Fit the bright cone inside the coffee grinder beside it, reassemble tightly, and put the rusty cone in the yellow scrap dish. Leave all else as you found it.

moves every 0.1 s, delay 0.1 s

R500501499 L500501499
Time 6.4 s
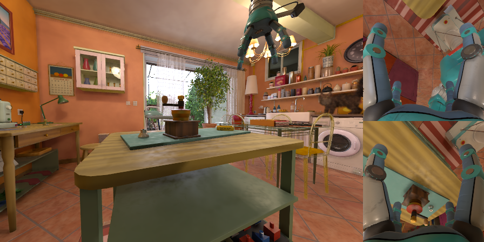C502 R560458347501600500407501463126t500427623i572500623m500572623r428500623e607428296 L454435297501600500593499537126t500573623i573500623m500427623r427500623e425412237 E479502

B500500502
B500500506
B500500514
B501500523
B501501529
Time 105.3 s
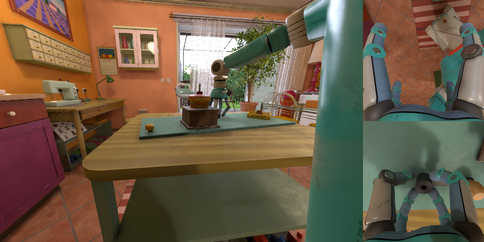C514 R547531402502600500415501553030t500476623i521500623m500520624r480500623e586461344 L430431270501600500570500571126t500573623i573500623m500427623r427500623e422414207 E455514

Rt500506500i495500500m500494500r505500500
Rt500505500i499500500m500499500r501500500
Rt500502499i496500498m500496498r503500498
Rt500510495i484500492m500482491r516500492
Rt500518490i472500483m500471482r528500483
Rt500524485i466500475m500465474r534500476
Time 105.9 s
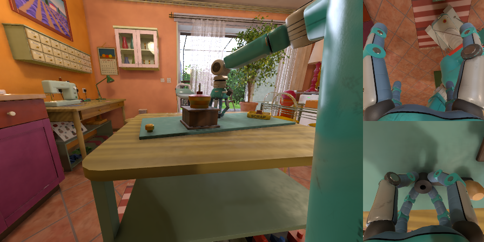C514 R547531402502600500415501553021t500481623i517500623m500516624r483500623e586461344 L430431270501600500570500571126t500573623i573500623m500427623r427500623e422414207 E455514

Ri467500476
Rt500522486
R500498500
R501492499
R500483499
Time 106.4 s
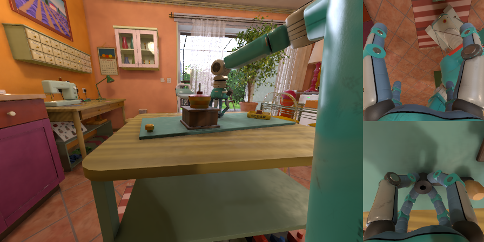C514 R547530402502600500415501553020t500482622i517500623m500516623r484500623e586460344 L430431270501600500570500571126t500573623i573500623m500427623r427500623e422414207 E455514

R500471498
R497460496500499501500
R494453492
R489451486
R483453480
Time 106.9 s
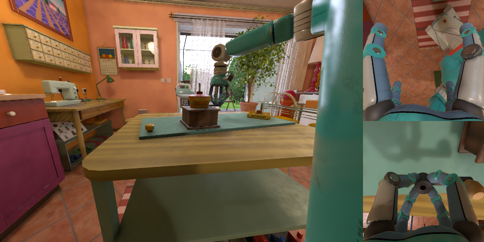C514 R545511400501600501415500552020t500482622i517500623m500516623r484500623e588456341 L430431270501600500570500571126t500573623i573500623m500427623r427500623e422414207 E455514

R477459474e498486496
R474466470500499499500
R471470467
R469474465
R469477465
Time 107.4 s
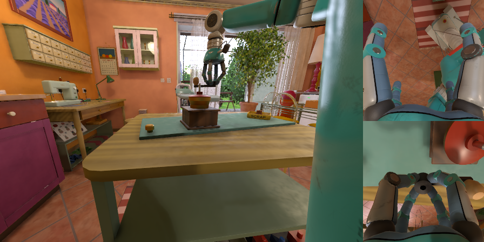C514 R531491385502600501414501551020t500482622i517500623m500516623r484500623e586450340 L430431270501600500570500571126t500573623i573500623m500427623r427500623e422414207 E455514

R471481467
R476487472
R484496481
R491500489
hold
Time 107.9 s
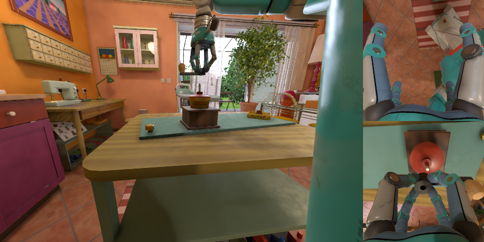C514 R519484371502600501414501551020t500482622i517500623m500516623r484500623e582448341 L430431270501600500570500571126t500573623i573500623m500427623r427500623e422415207 E455514

R500501499499499501500
hold
R501501500500500500500
R500503499
R500507499
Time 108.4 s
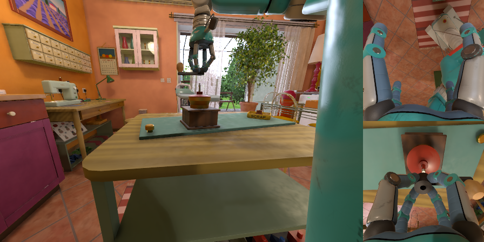C514 R518484370501600501414501551020t500482622i517500623m500516623r484500623e582448341 L430431270501600500570500571126t500573623i573500623m500427623r427500623e422414207 E455514

R500511500
R500515500
R500516500
R501512500i467501477r532501477
R501508499
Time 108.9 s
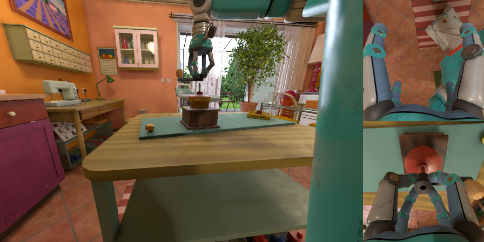C514 R518490370502600501414501551020t500482622i517500623m500516623r484500623e583450342 L430431270501600500570500571126t500573623i573500623m500427623r427500623e422414207 E455514

R501506499i467501477r532501477
R500505499i467501477r532501477
Ri467501477r532501477
Ri467501477r532501477
Ri467501477r532501477
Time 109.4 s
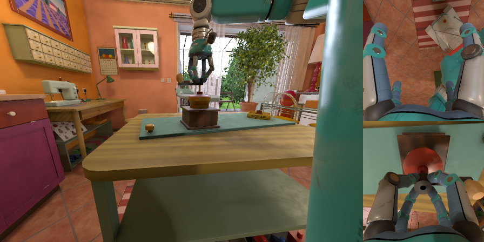C514 R518493370501600501414501551020t500482622i517500623m500516623r483500623e583450342 L430431270501600500570500571126t500573623i573500623m500427623r427500623e422414207 E455514

Ri467501477r532501477
R501502500i467501477r532501477
R501506500i467501477r532501477
R501510499i467502477r532502477e500498499
R501513499i467502477r532502477
R501512499i467502477r532502477
R501510500i467502477r532502477
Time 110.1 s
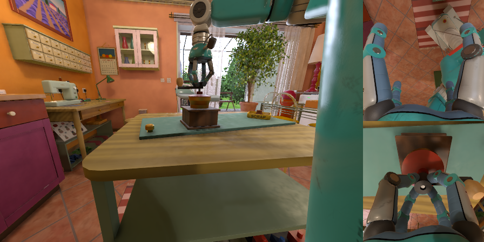C514 R518497370501600501414501551020t500482622i517500623m500516623r483500623e584450341 L430431270501600500570500571126t500573623i573500623m500427623r427500623e422414207 E455514

R500506500i467502477r532502477
Ri467502477m500466474r532502477
Ri467502477r532502477
Ri467502477r532502477
Ri467502477r532502477
Rt500513493i480501489m500479488r520501489
R501501500500499500500t500501499i498500499m500498499r502500499
Rt500499500i501500500m500501500r499500500
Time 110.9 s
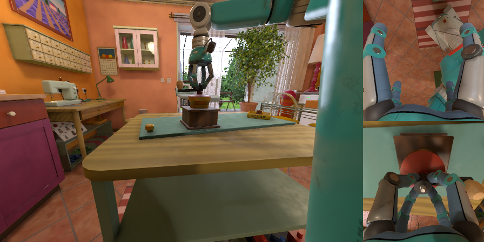C514 R518498371501600501414501551021t500482622i517500623m500516623r483500623e584451342 L430431270501600500570500571126t500573623i573500623m500427623r427500623e422414207 E455514

R501501499t500498500i502500500m500502500r498500500
R501498499t500497500i503500500m500503500r497500500
R501492499t500493500i508500500m500509500r492500500
R500485500t500487500i515500499m500516499r486500500
R500477499500499500500t500490500i512500499m500513499
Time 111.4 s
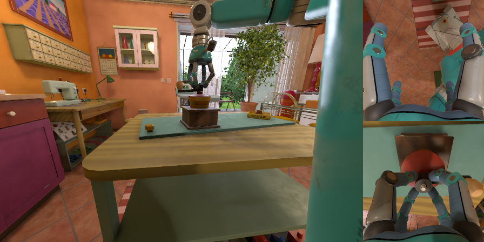C514 R518496370502600501414501550034t500475623i523500623m500523624r477500623e583450341 L430431270501600500570500571126t500573623i573500623m500427623r427500623e422414207 E455514

R496476497500490500500i508500500
R487481492500473500500m500503500
R476489486500460500500
R465495480500455500500e474491506
R458499477500455500500e468490506
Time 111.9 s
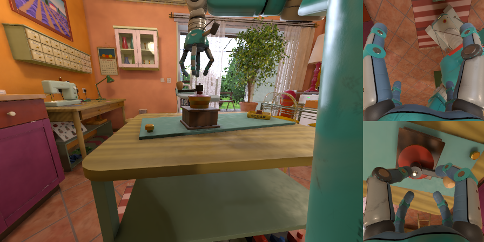C514 R511486366501600501400501510052t500467623i533500623m500533623r467500623e576447343 L430431270501600500570500571126t500573623i573500623m500427623r427500623e422414207 E455514

R455500475500455500500e464492506
R455504475500455500500e462496506
R455509475500455500500e461499506
R458517476500455500500e463503505
R464528480500455500500e468508505
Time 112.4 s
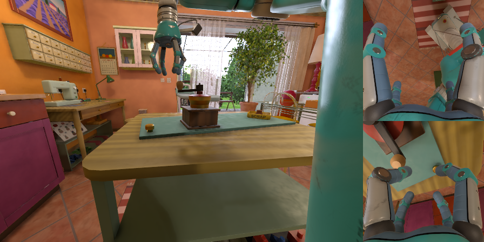C514 R487488353501600501426502432053t500467623i533500623m500533623r467500623e555446346 L430431270501600500570500571126t500573623i573500623m500427623r427500623e422415207 E455514

R472538485499456500500e475514506
R482546490499456501500e484518507
R491549494500455501500e492520507
R497546497500455501500
R500538499500455500500
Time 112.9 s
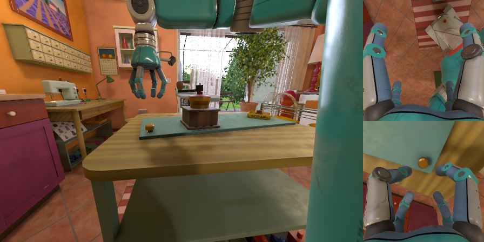C514 R476510347501600501500501400053t500467623i533500623m500533623r467500623e547456350 L430431270501600500570500571126t500573623i573500623m500427623r427500623e422414207 E455514

R501526500500455500500
R501514500500463500500
R501506499500480500500
Re501496499
hold
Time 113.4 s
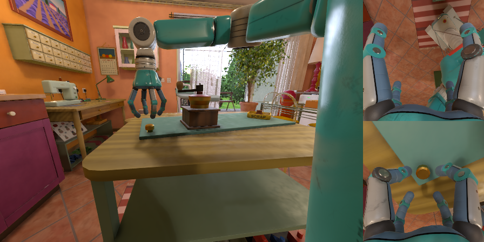C514 R475520347501600501556500417053t500467623i533500623m500533623r467500623e547460351 L430431270501600500570499571126t500573623i573500623m500427623r427500623e422415207 E455514

hold
hold
R501506500t500504500i495500500m500495500r505500500
R500513500
R500521500i495500500m500495500r505500500
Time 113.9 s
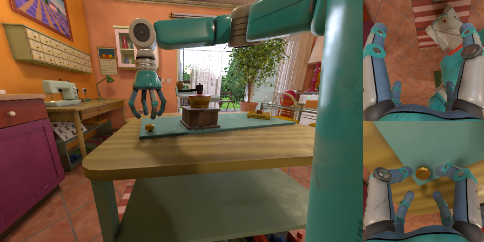C514 R475522347501600501556500417047t500470623i530500623m500530623r470500623e547461351 L430431270501600500570500571126t500573623i573500623m500427623r427500623e422414207 E455514

R500525500t500504501i495500500m500495500r505500500
R501521499i495500500m500495500r505500500
R501514499t500504500i495500500m500495500r505500500
Rt500506500i495500500m500495500r505500500
Ri495500500m500495500r505500500
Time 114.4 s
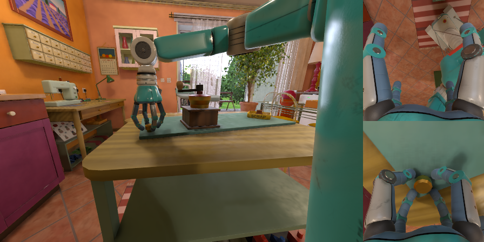C514 R476531347501600501556500417034t500476623i524500623m500524623r477500623e546465352 L430431270501600500570500571126t500573623i573500623m500427623r427500623e422414207 E455514

Rt500505500i495500500m500495500r505500500
Rt500505500i495500500m500495500r505500500
Rt500505500i495500500m500495500r505500500
Rt500501500i497500500m500499500r500500499
Rt500511494i485500492m500485492r516500492
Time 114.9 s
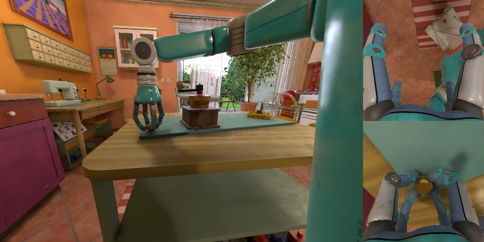C514 R475531347501600501556500417026t500481624i519500624m500520624r480500624e546465352 L430431270501600500570500571126t500573623i573500623m500427623r427500623e422414207 E455514

Rt500520488i472500482m500471482r529500482
R500495499t500521487i471500480m500470480r530500481
R500487499500499501500t500519489i474500483m500473483r527500483
R500473500500497501500i474500484
R501462499500496500500e504481496
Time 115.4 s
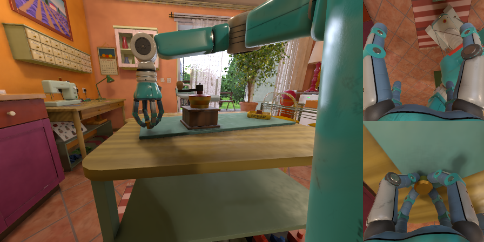C514 R475525347500600501557500418022t500482623i517500622m500518623r482500623e547463351 L430431270501600500570500571126t500573623i573500623m500427623r427500623e422414207 E455514

R501452499500496500500t500521488i471500481m500470480r530500481e504475494
R502447500500497500500t500523486i468500478m500467477r533500477
R508446503500497500500t500525483i466500474m500464473r536500473
R515449506500496500500
R525455512500496500500m500465473
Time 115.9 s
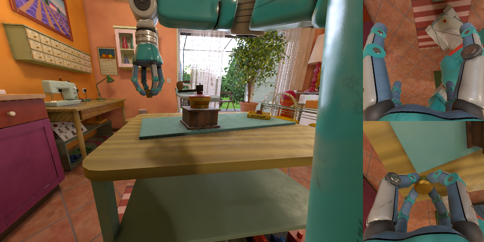C514 R479498349500600501562501422022t500483622i517500622m500518623r482500622e551452349 L430431270501600500570499571126t500573623i573500623m500427623r427500623e422414207 E455514

R533463516500496500500r535500474
R541473521500496500500e534491494
R546482523500496500500e537494493
R549489525500496500500e538499493
R549493525500496500500e536502492
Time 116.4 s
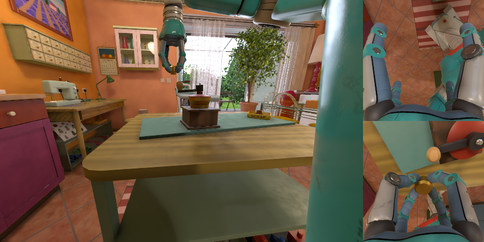C514 R500484361500600500568500427022t500483622i517500622m500518623r482500622e569449346 L430431270501600500570499571126t500573623i573500623m500427623r427500623e422414207 E455514

R545496523500496500500
R540498520501496499500
R529502514501497499500
R518505508500497500500
R508504503500498500500
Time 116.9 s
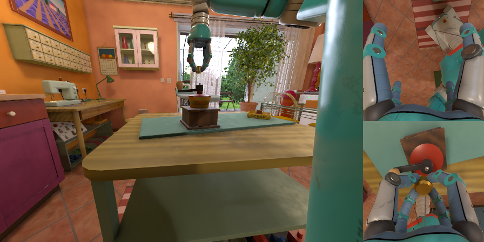C514 R518483370500600500573500431022t500483622i517500622m500518623r482500622e582451343 L430431270501600500570500571126t500573623i573500623m500427623r427500623e422414207 E455514

hold
R500501499
hold
R500502499500499500500
R500505500500493500500
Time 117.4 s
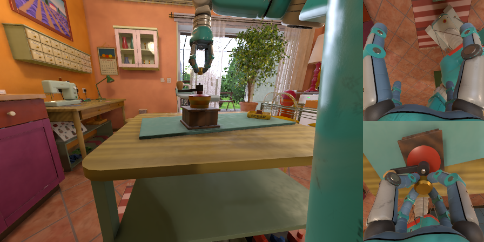C514 R518484370500600501573500432021t500483622i517500622m500518623r482500622e582451342 L430431270501600500570500571126t500573623i573500623m500427623r427500623e422414207 E455514

R501509500500487500500
R501514499500484500500
R501516499500485500500
R500514500500491500500t500522486i468501478m499467476r533501477
R500510500t500518490i475501484m499473483r526501484
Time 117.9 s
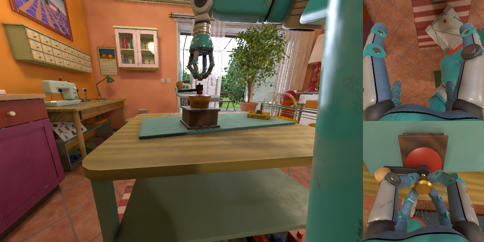C514 R518490371501600500587500451022t500483622i517500622m500518623r482500622e583453343 L430431270501600500570500571126t500573623i573500623m500427623r427500623e422414207 E455514

R501507499i475501484m499473483r527501484
R501506499500504500500t500518490i474501484m499473483r527501484
R500504499500525501500i475501484m499473483r527501484
R501503500500547500500t500521488i471501481m499470480r530501481
R501503500500558500500t500523486i468501478m499467476r533501477e500497499
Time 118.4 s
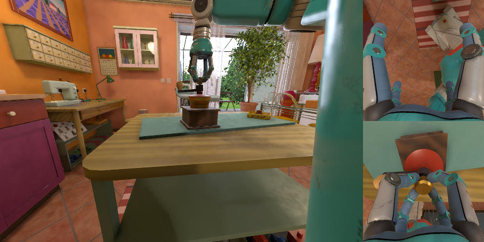C514 R518492371500600501566500425022t500482623i517500622m500518623r482500623e584454343 L430431270501600500570500571126t500573623i573500623m500427623r427500623e422414207 E455514

R500503500500561500500t500525483i466501474m499465472r536501473
R501503500500562500500i466501474r535501473
R500503500500562500500i466501474m499465473r535501474
R500503500500561500500t500525484i466501475r535501474e499496499
R500503500500562500500
